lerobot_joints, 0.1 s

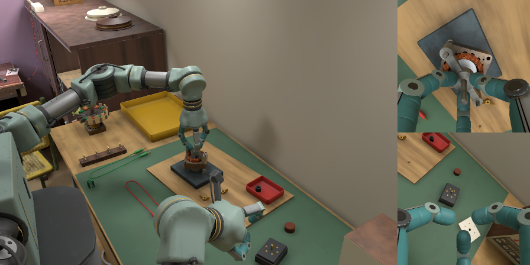R joints 60 62 -30 128 -137 95 -89, 515 -271 229, 72 34 -61, 42 -91 0, 24, tips 0 -20 133, 17 9 133, -17 10 133. L joints 102 29 -100 68 -114 108 18, 609 222 117, 2 0 -100, 96 27 1, 19, tips 0 17 146, 16 -9 146, -15 -9 146. Torso joints 258. Base. Camera 201 -777 804, 34 79 -51, 91 -41 -4
{"right_j1.pos": 60.3, "right_j2.pos": 62.5, "right_j3.pos": -30.3, "right_j4.pos": 127.8, "right_j5.pos": -136.9, "right_j6.pos": 94.6, "right_j7.pos": -88.5, "right_grip.pos": 17, "right_thumb_x.pos": 0.0, "right_thumb_y.pos": -19.6, "right_thumb_z.pos": 132.8, "right_index_x.pos": 17.4, "right_index_y.pos": 9.5, "right_index_z.pos": 132.9, "right_middle_x.pos": -17.5, "right_middle_y.pos": 9.9, "right_middle_z.pos": 132.9, "left_j1.pos": 102.0, "left_j2.pos": 29.3, "left_j3.pos": -100.3, "left_j4.pos": 67.7, "left_j5.pos": -113.6, "left_j6.pos": 108.2, "left_j7.pos": 18.3, "left_grip.pos": 13, "left_thumb_x.pos": 0.0, "left_thumb_y.pos": 17.0, "left_thumb_z.pos": 146.2, "left_index_x.pos": 16.0, "left_index_y.pos": -8.7, "left_index_z.pos": 145.7, "left_middle_x.pos": -14.5, "left_middle_y.pos": -8.7, "left_middle_z.pos": 145.9, "t1.pos": 257.9, "forward.pos": 0.0, "left.pos": 0.0, "turn_left.pos": 0.0}

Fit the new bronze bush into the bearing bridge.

{"right_j1.pos": 60.6, "right_j2.pos": 62.2, "right_j3.pos": -30.5, "right_j4.pos": 127.5, "right_j5.pos": -137.0, "right_j6.pos": 94.8, "right_j7.pos": -88.7, "right_grip.pos": 17, "right_thumb_x.pos": 0.0, "right_thumb_y.pos": -19.6, "right_thumb_z.pos": 132.8, "right_index_x.pos": 17.6, "right_index_y.pos": 9.5, "right_index_z.pos": 133.0, "right_middle_x.pos": -17.6, "right_middle_y.pos": 9.9, "right_middle_z.pos": 133.0, "left_j1.pos": 101.4, "left_j2.pos": 29.0, "left_j3.pos": -100.7, "left_j4.pos": 66.7, "left_j5.pos": -113.3, "left_j6.pos": 108.3, "left_j7.pos": 17.5, "left_grip.pos": 2, "left_thumb_x.pos": 0.0, "left_thumb_y.pos": 6.0, "left_thumb_z.pos": 141.2, "left_index_x.pos": 3.0, "left_index_y.pos": -1.7, "left_index_z.pos": 138.7, "left_middle_x.pos": -1.5, "left_middle_y.pos": -0.7, "left_middle_z.pos": 138.9, "t1.pos": 257.2, "forward.pos": 0.1, "left.pos": -0.1, "turn_left.pos": 0.0}
